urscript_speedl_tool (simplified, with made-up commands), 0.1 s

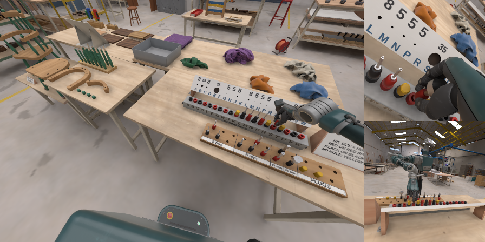R 479 510 386, 0 100 2, 46 -1 89, 9, tips 15 32 124, 24 55 125, 5 58 125, -10 43 56, -22 42 51. Base. Camera 614, 0 79 61, 100 0 0

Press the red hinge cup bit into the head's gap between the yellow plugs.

speedl(in_tool([-0.004, 0.000, 0.026, 0.00, 0.00, 0.00]), a=5)
rq_move(255)
set_thumb([0.000, 0.000, 0.000])
set_index([0.000, 0.000, 0.000])
set_middle([0.000, 0.000, 0.000])
set_ring([0.000, 0.000, 0.000])
set_little([0.000, 0.000, 0.000])
set_base([0.000, 0.000, 0.00])
